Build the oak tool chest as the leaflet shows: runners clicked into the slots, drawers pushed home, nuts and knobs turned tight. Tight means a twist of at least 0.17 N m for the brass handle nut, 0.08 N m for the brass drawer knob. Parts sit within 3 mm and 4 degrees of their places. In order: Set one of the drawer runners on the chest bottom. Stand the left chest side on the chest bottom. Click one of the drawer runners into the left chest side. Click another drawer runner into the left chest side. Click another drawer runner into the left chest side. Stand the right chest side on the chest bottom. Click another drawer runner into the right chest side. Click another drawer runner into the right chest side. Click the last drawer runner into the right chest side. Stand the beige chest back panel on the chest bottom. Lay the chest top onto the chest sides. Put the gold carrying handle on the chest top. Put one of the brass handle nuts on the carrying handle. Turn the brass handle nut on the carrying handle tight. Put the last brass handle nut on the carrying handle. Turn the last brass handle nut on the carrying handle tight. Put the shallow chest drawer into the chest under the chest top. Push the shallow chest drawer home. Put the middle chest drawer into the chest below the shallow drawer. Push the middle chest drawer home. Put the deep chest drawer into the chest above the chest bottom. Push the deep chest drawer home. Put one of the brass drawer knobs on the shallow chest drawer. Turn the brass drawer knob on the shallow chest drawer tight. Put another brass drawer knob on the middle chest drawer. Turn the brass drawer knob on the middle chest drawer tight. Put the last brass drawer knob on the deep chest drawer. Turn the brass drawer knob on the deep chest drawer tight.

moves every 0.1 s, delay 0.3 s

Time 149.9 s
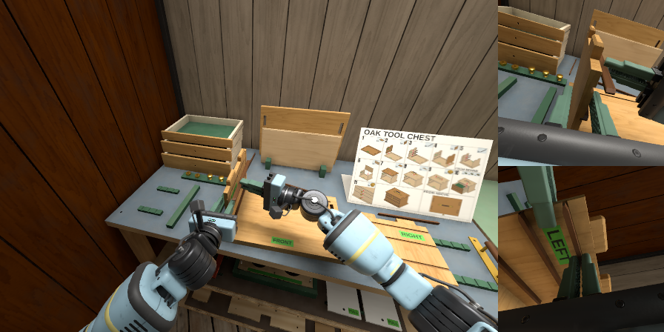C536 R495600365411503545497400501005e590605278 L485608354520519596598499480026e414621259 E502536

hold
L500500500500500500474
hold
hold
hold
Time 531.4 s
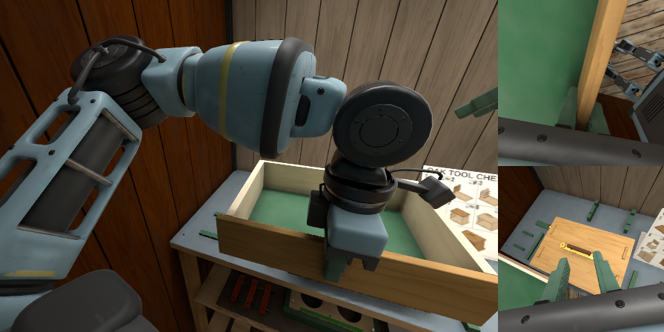C527 R606520346481573566596500527034e606528251 L532566298500600501472501404012e461506325 E533527

hold
hold
hold
hold
hold
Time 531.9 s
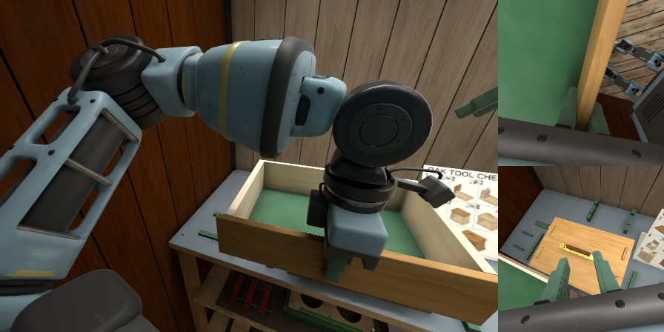C527 R606521346481573566596500527034e606528250 L532566298500600500472500404012e460506324 E533527

hold
L500497499 E494503
E472511
L500498500 E440524
E407537
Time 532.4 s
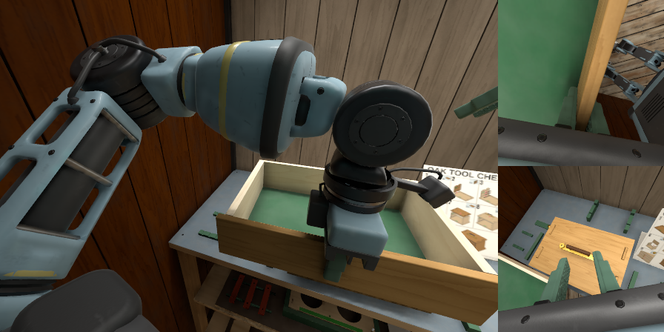C527 R606521346481573566596500528034e606528250 L532566298500600500472500404012e460506324 E532527

E383546
E376549
E385545
E412535
E447521
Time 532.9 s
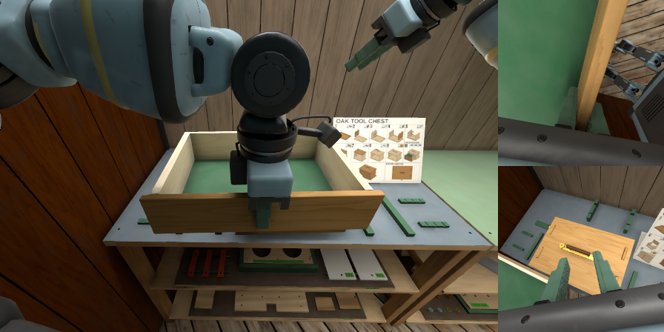C536 R551517378457573553577500563034e588525290 L502562305500600500512500401012e425502300 E509536

hold
hold
hold
hold
hold
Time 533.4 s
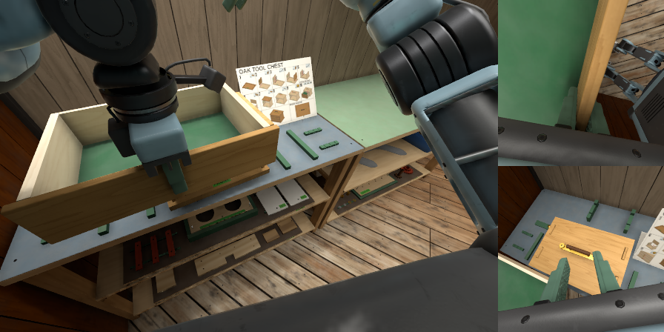C545 R492514387440573533548500588034e560521319 L474559300500600500548500412012e404499268 E487545

hold
L507507502504500502500
L516519503505500503500
L525530501
L530535499503501502500e528507520
L530539497e530509520
Re500502501 L527541496503500502500e530511518
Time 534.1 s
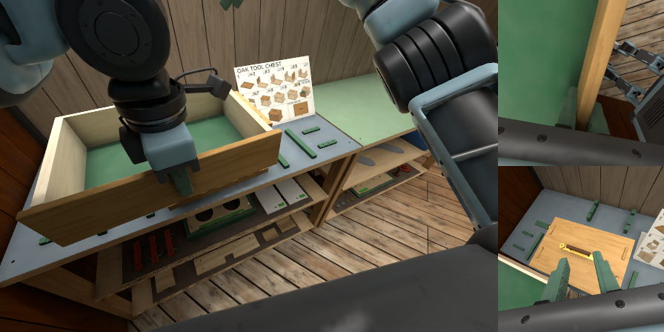C545 R491514387440573533548500588034e559521319 L477564301499600503549503413012e407500270 E487545

L525541496e531512517
L524541496e530513515
L524543496502500501500e530517515
L523545496501500501500e530521515
L522544498e530522513
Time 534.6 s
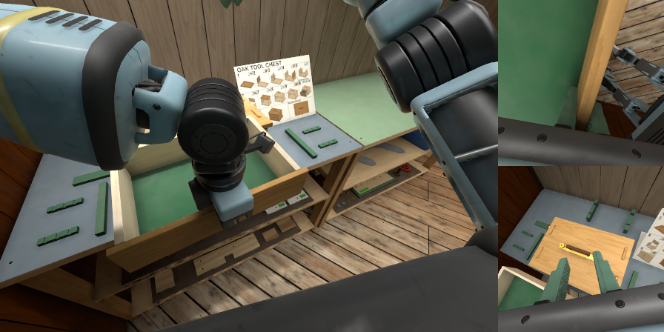C545 R491513386440573533548500588034e559521319 L492586299497600504548505413012e423507281 E487545

L520544499502500501500e529524511
L519544500502500500500e528526509
L517544503501500500500e526529508
L511539514501500501500e518528506
L503531523501500501500e509525504
